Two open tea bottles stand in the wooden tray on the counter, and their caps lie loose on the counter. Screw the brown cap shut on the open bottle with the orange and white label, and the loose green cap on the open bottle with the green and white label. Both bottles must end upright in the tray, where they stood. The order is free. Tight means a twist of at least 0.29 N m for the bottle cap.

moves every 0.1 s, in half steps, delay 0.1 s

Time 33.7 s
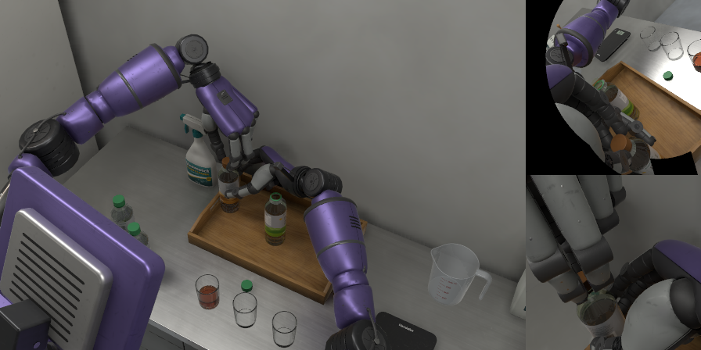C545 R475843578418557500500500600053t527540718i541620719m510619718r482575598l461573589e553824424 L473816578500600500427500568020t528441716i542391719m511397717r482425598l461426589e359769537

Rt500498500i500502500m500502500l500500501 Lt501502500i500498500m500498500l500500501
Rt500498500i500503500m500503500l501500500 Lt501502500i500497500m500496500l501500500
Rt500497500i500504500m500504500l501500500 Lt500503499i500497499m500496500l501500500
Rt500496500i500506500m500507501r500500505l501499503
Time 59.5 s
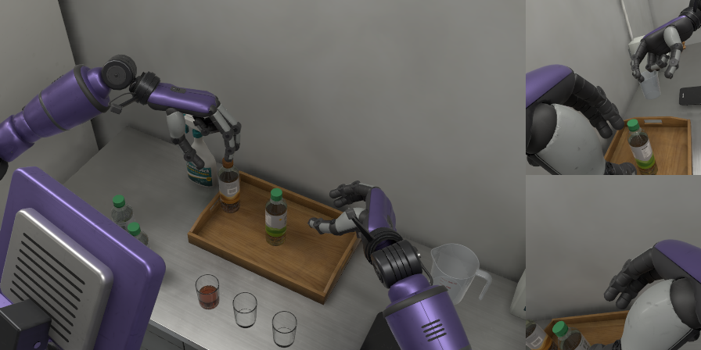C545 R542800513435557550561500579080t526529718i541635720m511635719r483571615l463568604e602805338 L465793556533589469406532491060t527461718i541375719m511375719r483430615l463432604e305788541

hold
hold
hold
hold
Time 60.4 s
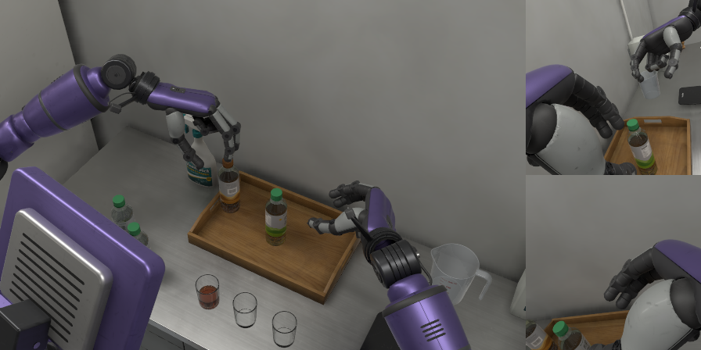C545 R542800513435557551562500579080t526529718i541635720m511635719r483571615l463568604e602805338 L465793555533589469406532492060t527461718i541375719m511375719r483430615l463432604e305788541

done
